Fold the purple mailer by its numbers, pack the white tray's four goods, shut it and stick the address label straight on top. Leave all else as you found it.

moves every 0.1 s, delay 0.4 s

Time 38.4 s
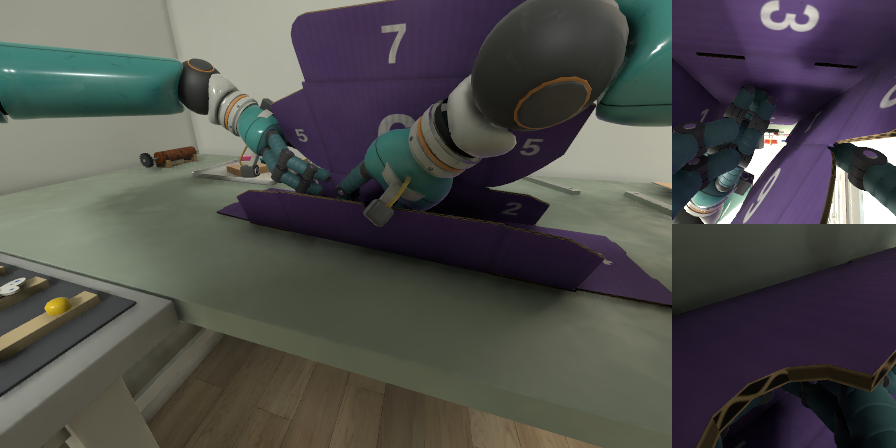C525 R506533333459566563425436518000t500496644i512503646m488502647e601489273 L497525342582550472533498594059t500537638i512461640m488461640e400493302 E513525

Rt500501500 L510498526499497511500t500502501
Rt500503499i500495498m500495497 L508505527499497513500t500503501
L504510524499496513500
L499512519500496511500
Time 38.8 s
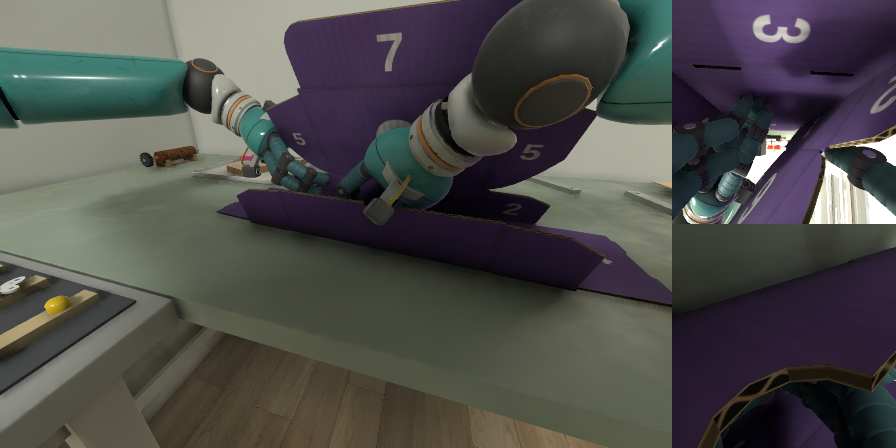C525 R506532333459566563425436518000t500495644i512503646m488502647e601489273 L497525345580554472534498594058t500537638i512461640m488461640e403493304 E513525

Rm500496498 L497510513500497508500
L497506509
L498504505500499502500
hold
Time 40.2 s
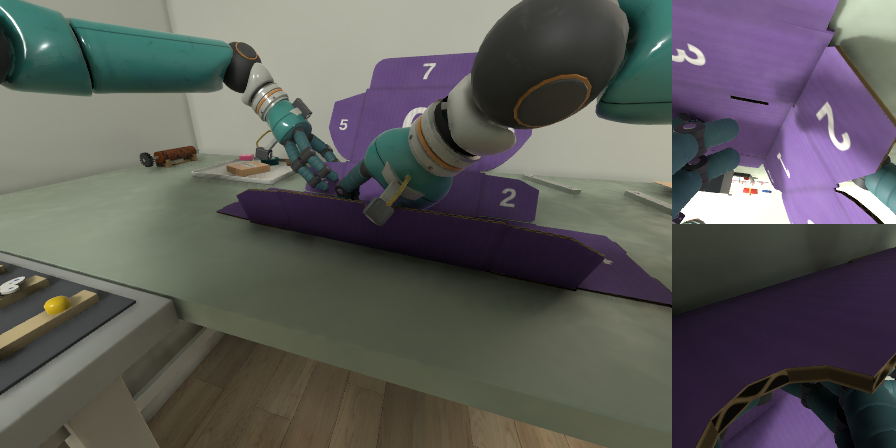C525 R506533333459566563425436518000t500495644i512503646m488502646e601489273 L499529360566572477526507596062t500540639i512461640m488461640e417487312 E513525

R511488495489500493500t500477501i500528500m500523500 L497499502499498503500
R515494493487500491500t500477501i500524500m500526500 L497500502499498504500
R516498493485500490500t500486500i500516500 L496500502499498504500
R516499494484499490500 L496500502498497505500
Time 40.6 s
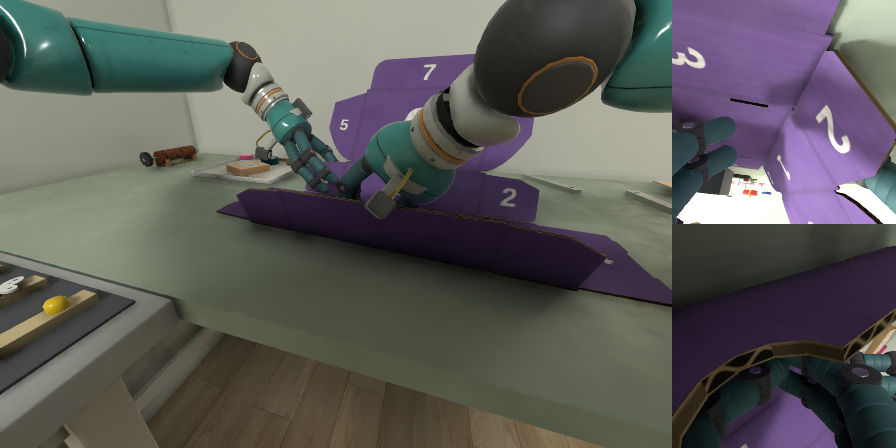C525 R507530332460567562424437519000t500494644i512503646m488502646e601487273 L498529360565572477526507596069t500543642i512457644m488457644e417486312 E513525

R515499493485499491500 L495500503498497506500
R516499493485500491500 L495500503498497506500e502490503
R516499493484500490500 L495500503498496506500
R515499493484500490500 L495499504498496506500
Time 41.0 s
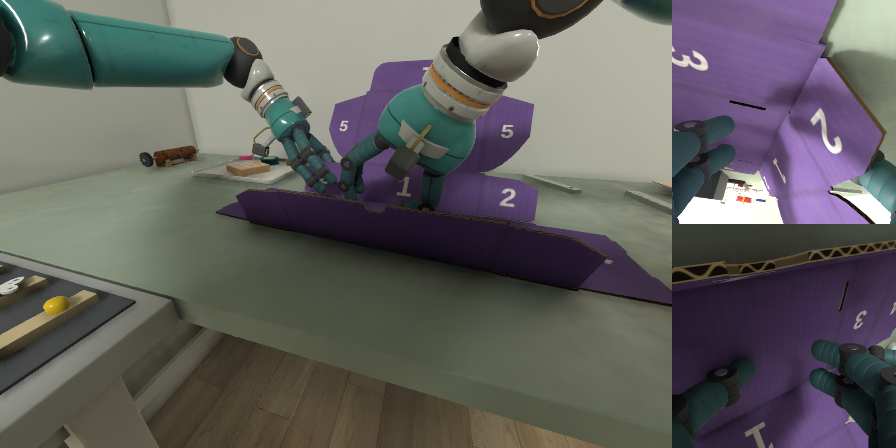C525 R513528330470582548418452530043t500469646i512529647m488529647e601476276 L497529361562575478522510597071t500544645i512457645m488457645e418485313 E513525

R515500493485499490500e489487507 L495500503498497505500
R515500494486499490500 L497500502499498504500
R513500495487500492500 L497500501499498504500
R509506496491500494500 L497501501499498504500
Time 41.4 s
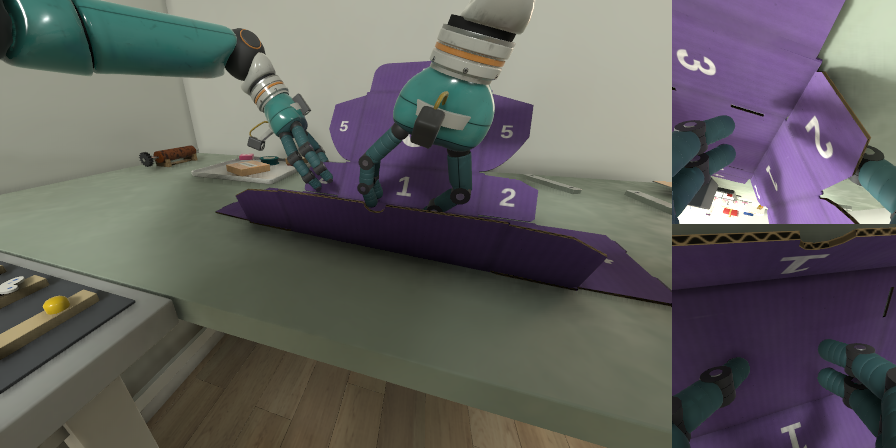C525 R520527326482595527412472538049t500466646i512533647m488533647e598469279 L494529362556580479516515598070t500544645i512457645m488457645e419481314 E513525

R506511498495500496500 L498500502499499503500
R502513498 L499500501
R500513499
R500511500500500500500 L499501500500499501500
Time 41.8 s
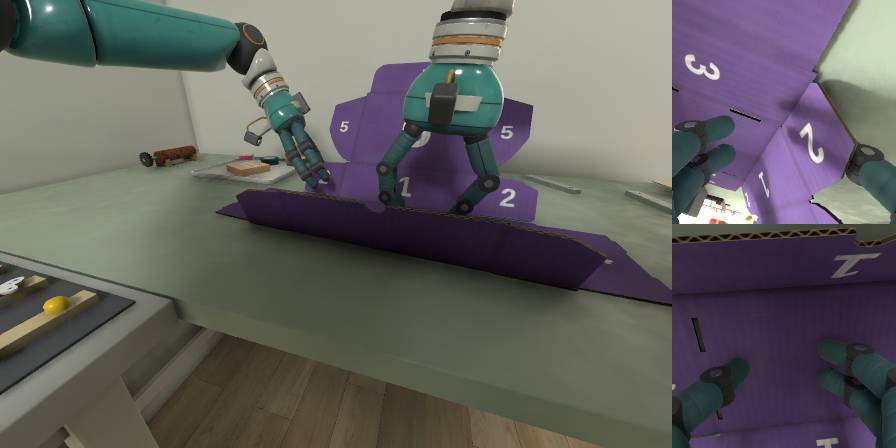C525 R527527323495600506409493541049t500466646i512533647m488533647e594465281 L493529363551583479511518598070t500544645i512457645m488457645e420479314 E513525

R500508501
hold
R501508500i500501500
Rm500501500
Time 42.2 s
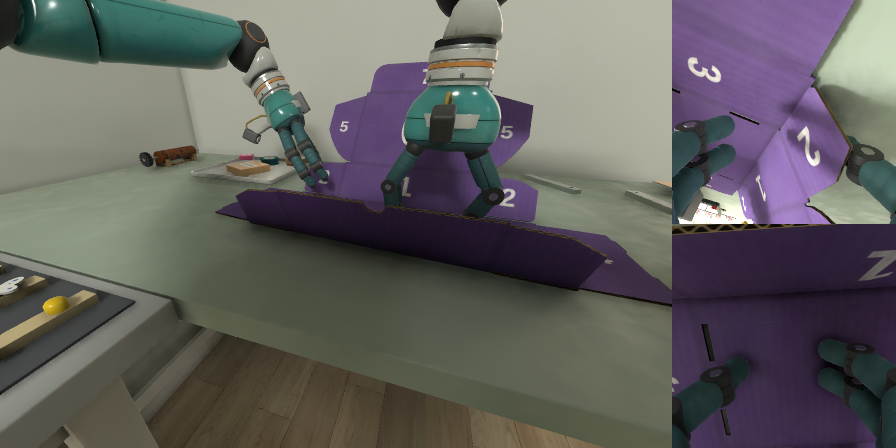C525 R528532322498600501409498541049t500466646i512533647m488533647e592467282 L492529363549584479510519598070t500544645i512457645m488457645e421478315 E513525

L500500501
Rt500501500i500502500
hold
hold
Ri500502501m500501501 L500499501
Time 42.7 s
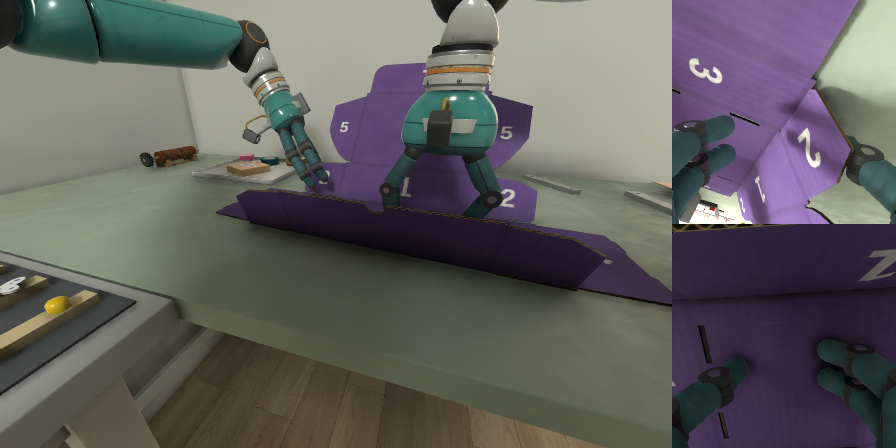C525 R528533322499600501409498541050t500465645i512532646m488532646e592467282 L492529364549585479509519598070t500544645i512457645m488457645e421478315 E513525

Rt500501501
hold
Rt500502501
hold
R497508502 L497501502
R490508504i500502501m500501501 L489501504
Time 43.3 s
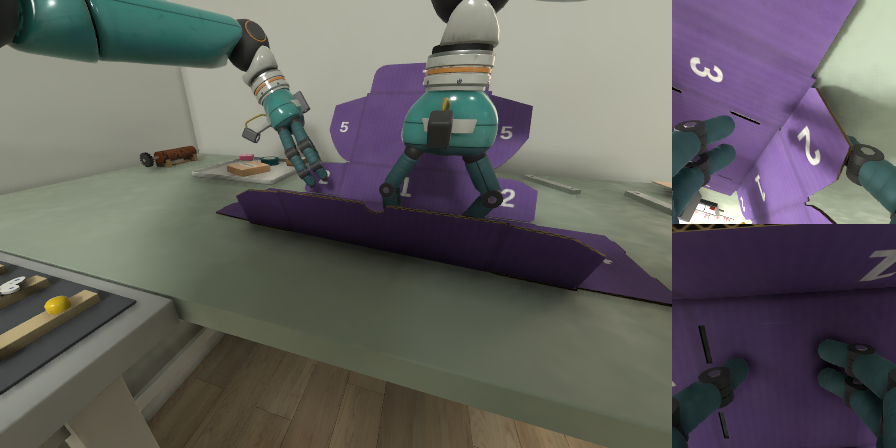C525 R528533322499600501409499541050t500466645i512533646m488533646e592467282 L492529364549585479509519598070t500544645i512457645m488457645e421478315 E513525

R482508506 L483501506
R477508506m500503501 L479501507
R476508506t500505500i500504501m500504501 L478500508
R476508507m500505501 L478500507
R476508507t500506499i500505501 L479501507
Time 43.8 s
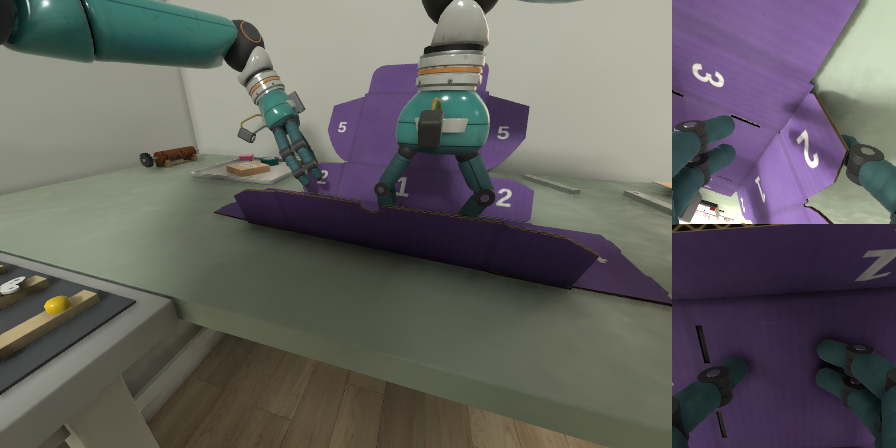C524 R526533323499600501409499542050t500464646i512531646m488531646e590468283 L488529365549585479509519598070t500544645i512457645m488457645e420478315 E513525

R477508506e480503506 L479501507
R481508505t500506499i500505501m500506501e483502504 L483500506
R487508503 L489500504
R492508502t500504500i500506501 L495501502
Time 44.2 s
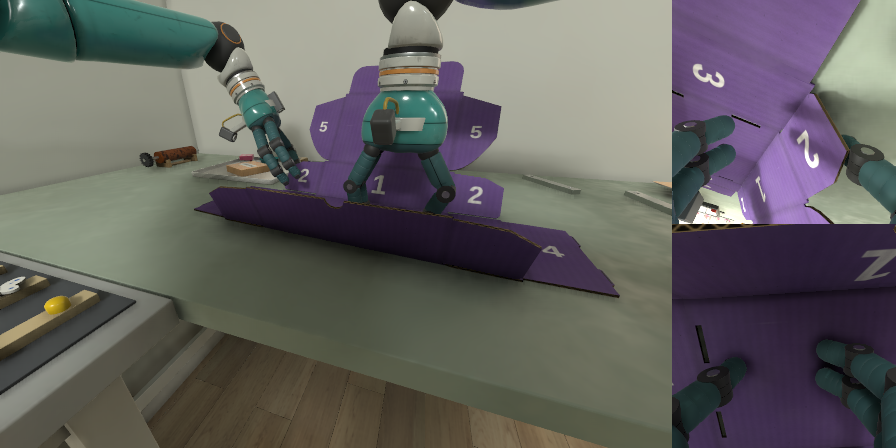C524 R516533326499600501409499542050t500464646i512531646m488531647e581468287 L479529367549585479509519598070t500544645i512457645m488457645e416478314 E513525

R496508501m500506501 L497502501
hold
Rm500506501
Ri500506501m500507501
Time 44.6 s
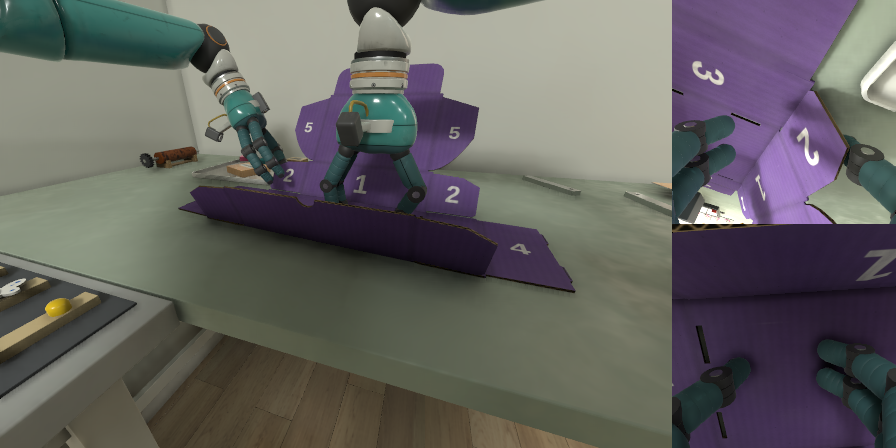C525 R510533328499600501409498542048t500467645i512532646m488532646e574469289 L473529369549585479509519598070t500544645i512457645m488457645e415478313 E513525

Rt500502500 L500498497
L498495490
L495492484
L493491479
Rt500502500 L495492476499500500500e473493488
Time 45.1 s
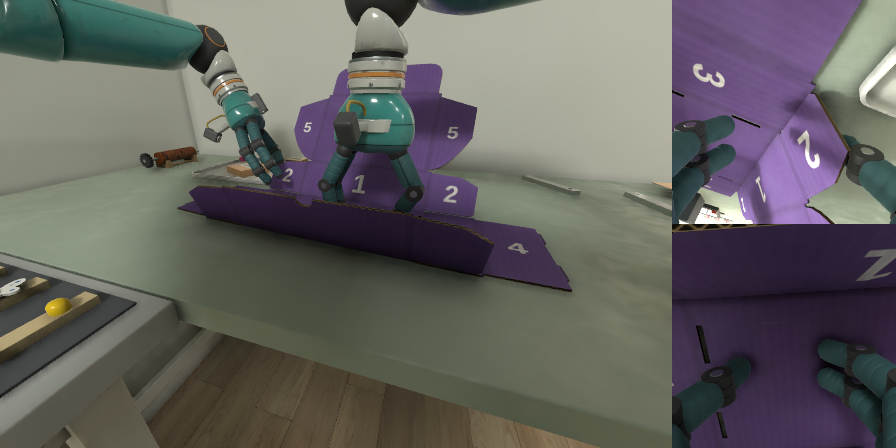C524 R509533328499600501409499542048t500467645i512532646m488532646e574469289 L472529369549585479509519598070t500544645i512457645m488457645e415478313 E513525

Rt500501500i500506501 L498494474t500499499
R498508500 L504495474
L511496477t500497499
L517497482
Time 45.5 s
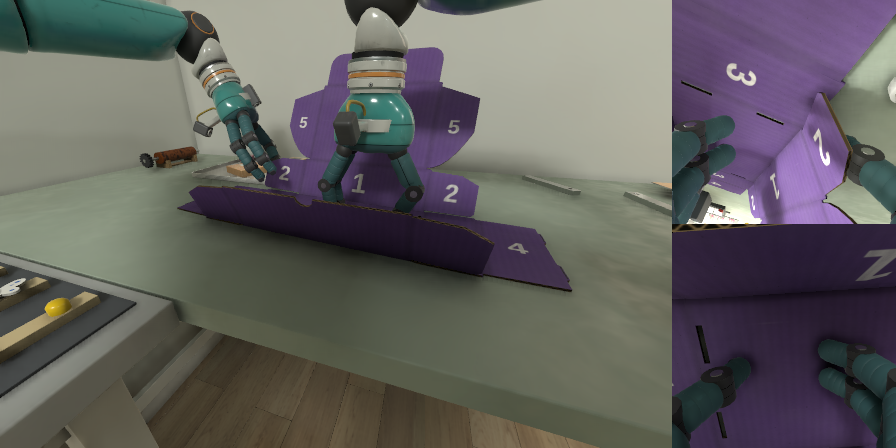C525 R509533328499600501409499542049t500467645i512533646m488533646e574469289 L471526363549585479508519598071t500545645i512457645m488457645e406477310 E513525

Ri500507501m500505501 L523497488t500497500
L522498493
L517499497
L507500501
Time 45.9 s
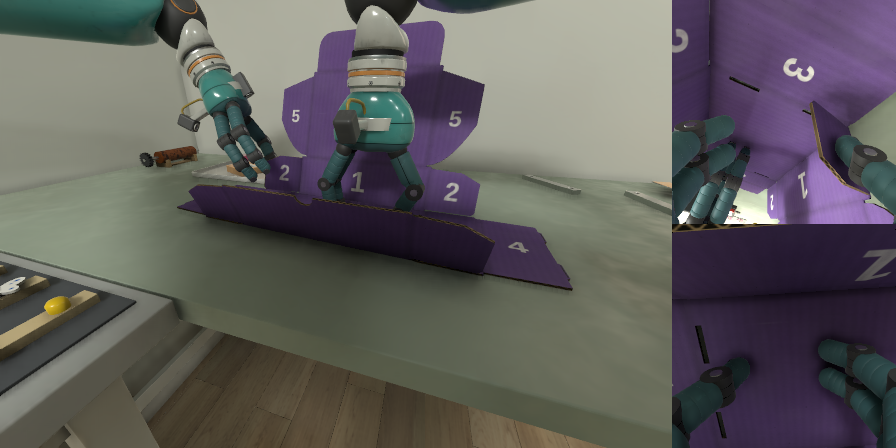C525 R509533328499600501409498541049t500466645i512533646m488533646e574468289 L472523351548585479508519598072t500546644i512457645m488457645e398474306 E513525

L495501506
Rt500501500i500505501 L483501512t500499501
L472501517t500500501e494495497
Rm500504501 L463505517501501499500e490496495
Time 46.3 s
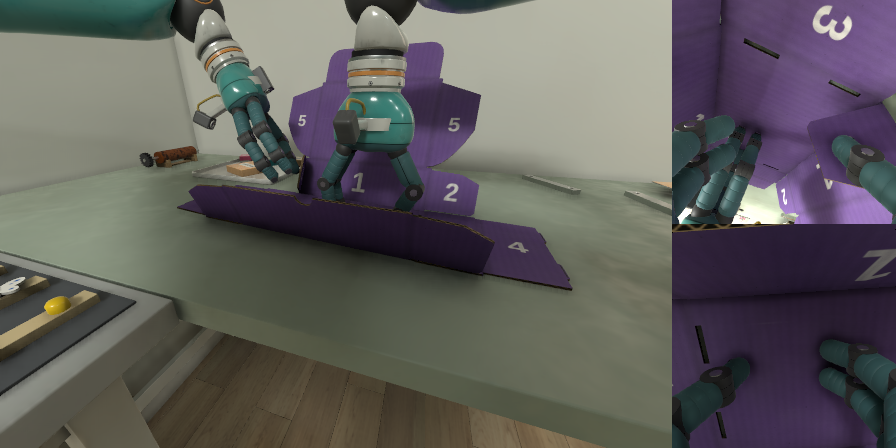C525 R509533328499600501409498541050t500466645i512534646m488534647e574468289 L481521347548585479508520598070t500543644i512457645m488457645e400475307 E513525

L457512512503505499500t500501500e485500490
Rt500500501i500504502 L453518507504507499500
L451520505505508498500t500501500
L455518495504508498500
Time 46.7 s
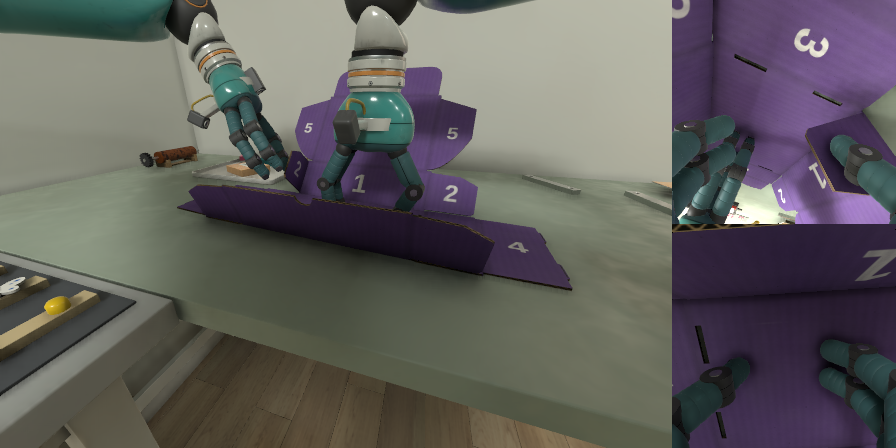C525 R509533328499600501409498541050t500466645i512534646m488534647e574468289 L475522352549585479509520598069t500542644i512457645m488457645e399474307 E513525

Ri500504501 L463512478503505499500
Rm500502501 L481506468502503500500
L506502468e481490482
L522499481e495494495
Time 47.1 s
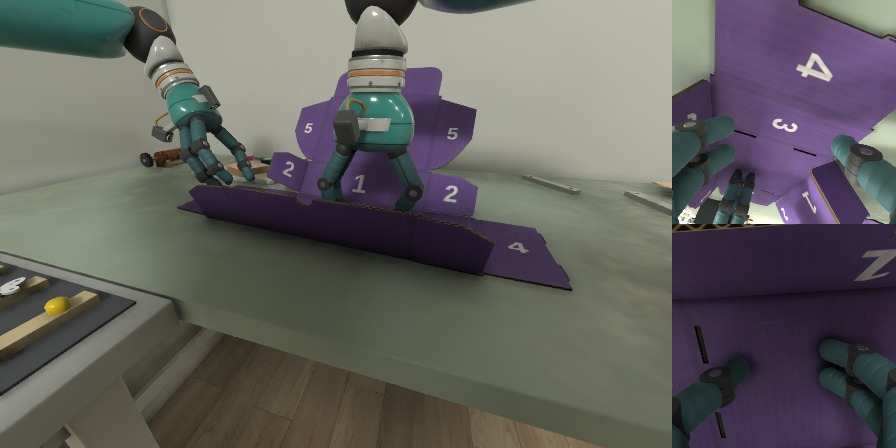C525 R509533328498600501409498541051t500466646i512533647m488534647e574468289 L455528355549585479518514597069t500543644i512457645m488457645e392476302 E513525

Rm500501500 L525496499e508501508
Rt500501500 L523494513e516505516
L520494521
Ri500505500 L520493522m500501500
